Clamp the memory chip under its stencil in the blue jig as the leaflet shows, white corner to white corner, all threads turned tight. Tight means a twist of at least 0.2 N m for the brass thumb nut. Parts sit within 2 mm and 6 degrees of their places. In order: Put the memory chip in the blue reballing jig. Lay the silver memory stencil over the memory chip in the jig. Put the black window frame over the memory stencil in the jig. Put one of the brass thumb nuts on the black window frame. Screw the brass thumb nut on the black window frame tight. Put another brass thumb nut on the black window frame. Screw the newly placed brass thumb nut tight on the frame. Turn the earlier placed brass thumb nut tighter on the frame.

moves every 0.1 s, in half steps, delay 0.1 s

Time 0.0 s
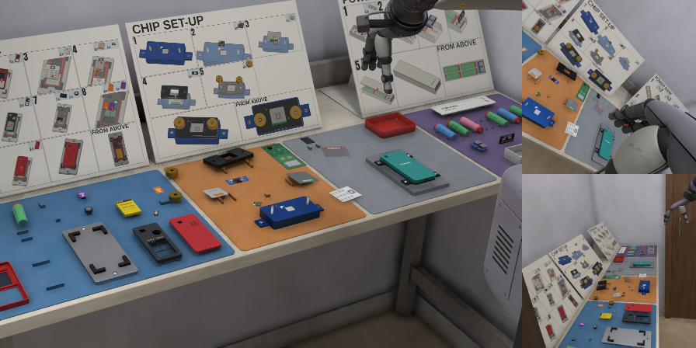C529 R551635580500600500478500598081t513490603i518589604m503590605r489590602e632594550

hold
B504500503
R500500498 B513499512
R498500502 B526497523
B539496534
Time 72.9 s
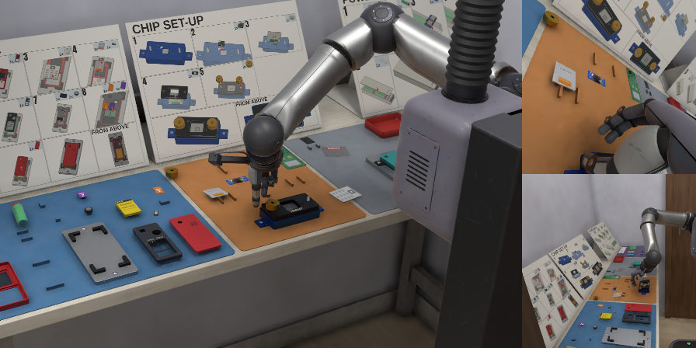C529 R506710609501600500511500599026t516521604i520559605m505559605r492534555e558628621

hold
R500488500500498502500t499495500i500504500m500504500
R498466502501494506500
R491450509508484519500
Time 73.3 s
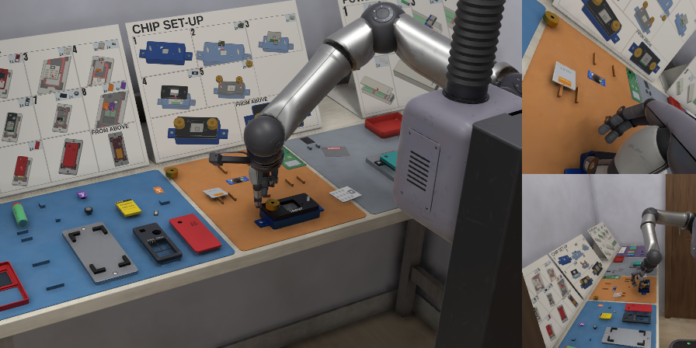C529 R506709609500600500511500599031t513518604i520561605m505561605r492534555e559627621

R475446523517472538500
R457454537526460552500
R439466553533452559500
R421476567540446551500
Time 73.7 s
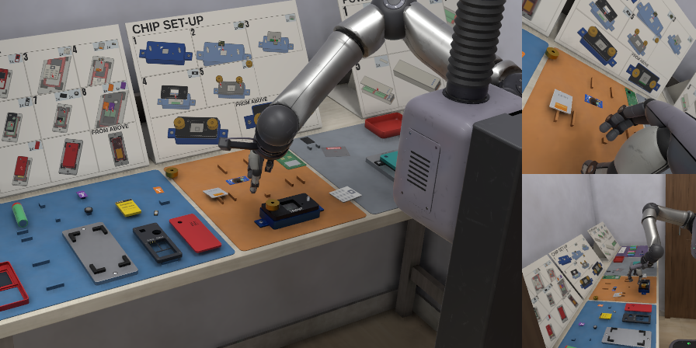C529 R501701614478597509495490599035t513515604i520563605m505563605r492534555e564620623

R401486580543442540500
R388496593540438515500
R379508600532436488500
R387516595520440466500
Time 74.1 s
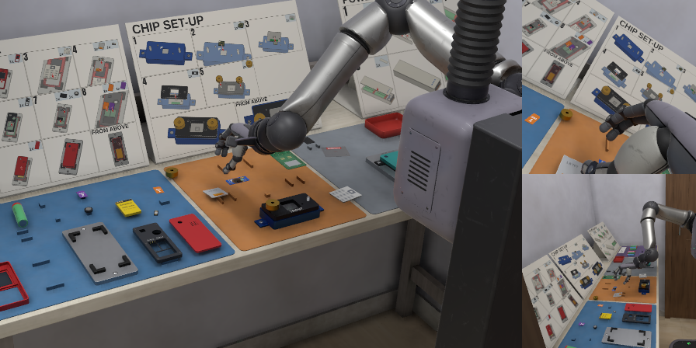C529 R484699628456588518468466588035t513515604i520563605m505563605r492534555e563621623

R405520581508448453500
R421520565498456449500e465536477
R436520546490462450500
R445522535488468454500
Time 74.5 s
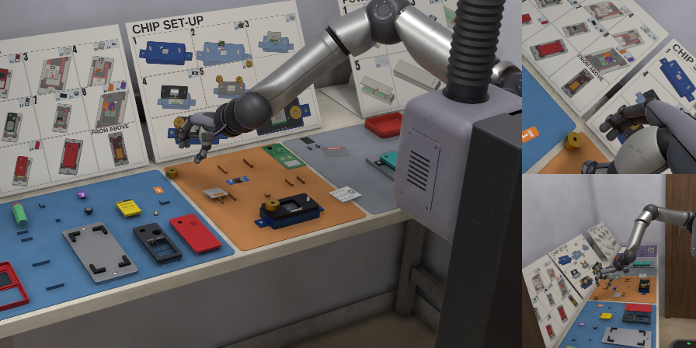C529 R469703641477597512436476573035t513515604i520563605m505563605r492534555e558627620

R459526523487472462500
R472530515488476470500
R487526508490482481500
R496516503
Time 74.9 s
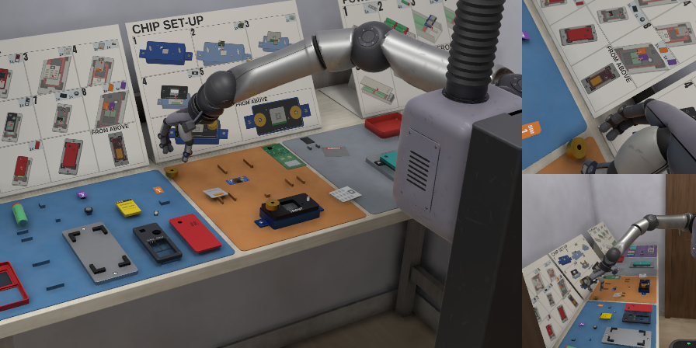C529 R463708645497600502423496563035t513515604i520563605m505563605r492534555e553642618

R500506500499496496500
hold
hold
hold
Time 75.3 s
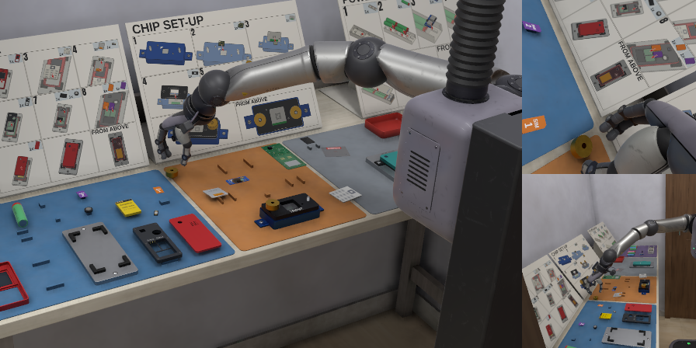C529 R463709645500600500421500561035t513515604i520563605m505563605r492534555e553644617

R498506498500490500500
R497514496500480500500
R495526495500472500500
R493534495500472500500
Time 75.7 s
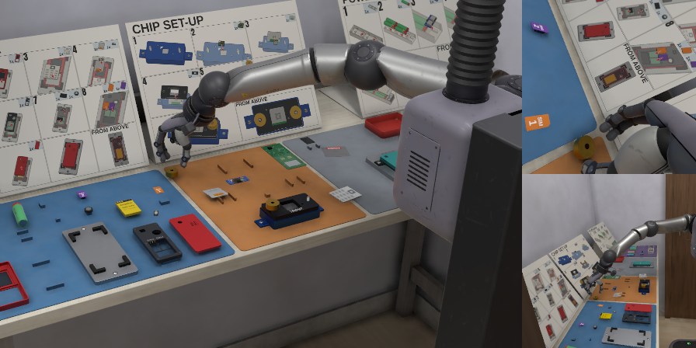C529 R462711645500600500416500554035t513515604i520563605m505563605r492534555e553646618

R495534495500480500500
R497530496500488500500
hold
R500508498
